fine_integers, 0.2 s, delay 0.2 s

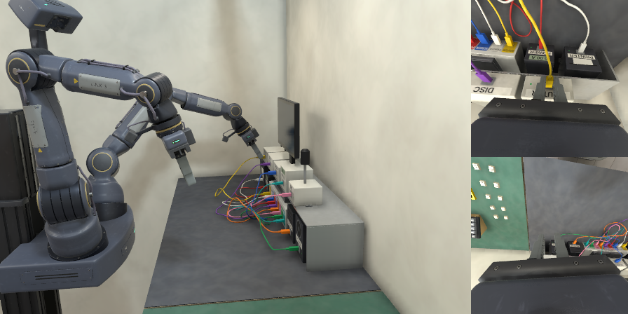R 398 -307 273, 30 6 -95, -21 98 0, 20. L 665 421 160, 51 0 -86, 0 100 0, 14. Base. Camera 449 -1214 521, 7 97 -22, 100 -8 -4
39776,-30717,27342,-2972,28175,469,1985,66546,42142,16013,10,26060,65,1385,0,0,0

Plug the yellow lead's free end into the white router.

39751,-30731,27352,-2972,28174,470,1985,66546,42002,15997,6,26050,58,2885,-47,-6,9
